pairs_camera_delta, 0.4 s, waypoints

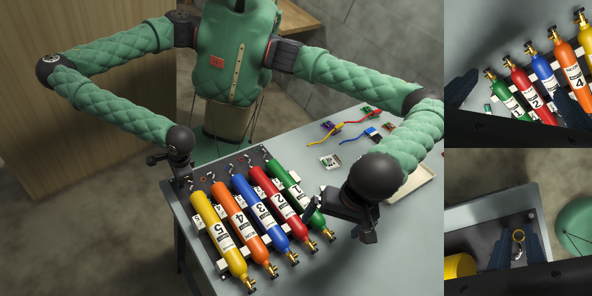R -144 115 963, -12 65 75, -46 -71 54, 19. L 260 186 689, -12 64 76, -96 -27 8, 110. Camera 832, 12 -64 -76

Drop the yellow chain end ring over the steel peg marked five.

R: position x=+71 y=-17 z=-76 rotation rx=+0.1 ry=-0.2 rz=-0.8 grip=-19 | L: position x=+0 y=+0 z=+0 rotation rx=-0.1 ry=+0.0 rz=+0.0
